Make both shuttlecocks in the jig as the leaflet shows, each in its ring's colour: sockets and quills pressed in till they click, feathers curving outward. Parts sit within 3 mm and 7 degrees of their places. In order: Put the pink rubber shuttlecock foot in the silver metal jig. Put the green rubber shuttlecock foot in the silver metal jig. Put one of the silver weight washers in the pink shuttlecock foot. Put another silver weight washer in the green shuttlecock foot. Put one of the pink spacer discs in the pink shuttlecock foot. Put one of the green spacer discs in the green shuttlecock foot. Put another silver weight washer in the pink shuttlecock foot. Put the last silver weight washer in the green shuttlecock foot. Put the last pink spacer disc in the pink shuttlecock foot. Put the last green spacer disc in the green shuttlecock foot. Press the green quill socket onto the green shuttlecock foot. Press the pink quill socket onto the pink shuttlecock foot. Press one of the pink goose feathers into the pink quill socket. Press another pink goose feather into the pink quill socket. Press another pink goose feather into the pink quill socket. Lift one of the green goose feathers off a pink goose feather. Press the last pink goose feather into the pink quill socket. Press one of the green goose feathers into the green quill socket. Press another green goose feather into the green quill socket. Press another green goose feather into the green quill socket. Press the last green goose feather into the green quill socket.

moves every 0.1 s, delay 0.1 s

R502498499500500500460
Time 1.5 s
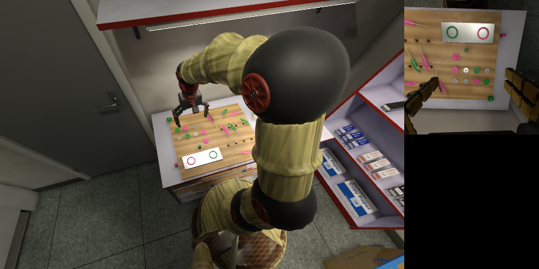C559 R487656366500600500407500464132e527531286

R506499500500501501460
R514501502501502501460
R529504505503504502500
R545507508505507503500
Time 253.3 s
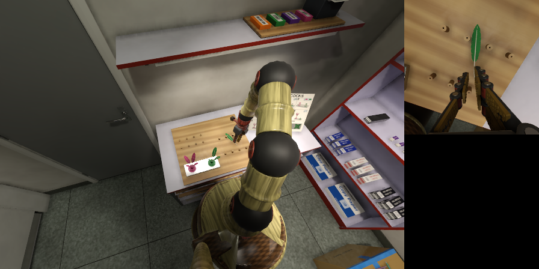C559 R561743385499600498577502563013e553579343

R500509499502501499500
hold
R499500498
hold
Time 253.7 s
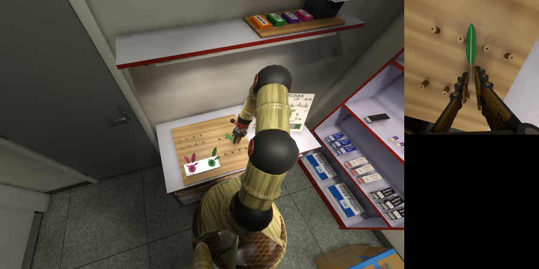C559 R561747385500600500578500562013e554581344

hold
R500500499
R500503499
R500507499
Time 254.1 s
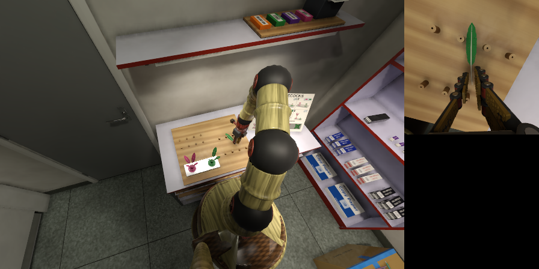C559 R562748385500600500578500562013e554582344

R499508499
R499506498
R499502499
hold
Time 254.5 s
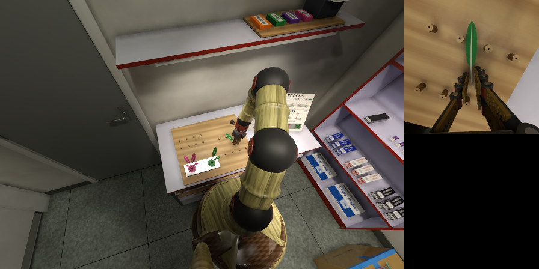C559 R561751385500600500578500562013e554585345

hold
R500498499500500500487
hold
hold
hold
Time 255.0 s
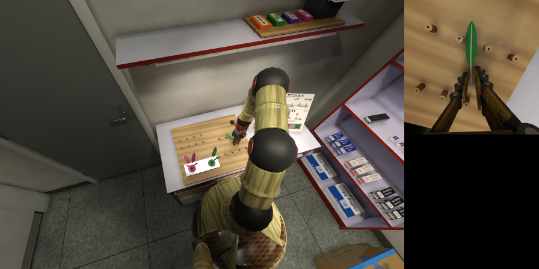C559 R562751385500600500578500562012e554585346

hold
hold
hold
hold
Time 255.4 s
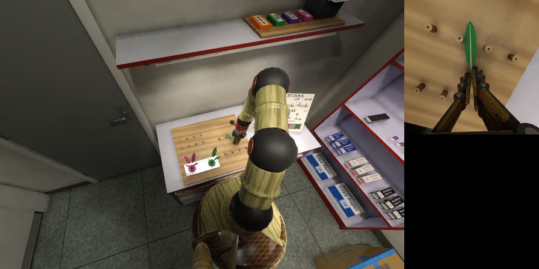C559 R562751385500600500578500562002e554585346

hold
hold
hold
R499496498
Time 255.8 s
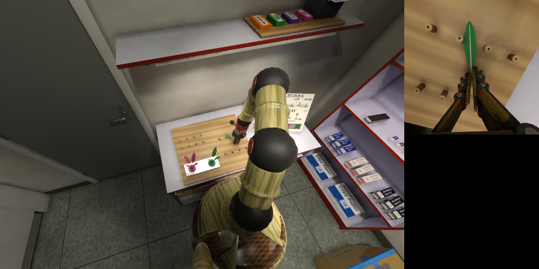C559 R562751385500600500578500562001e554585346

R499493498
R499488499
R500483499
R499483499
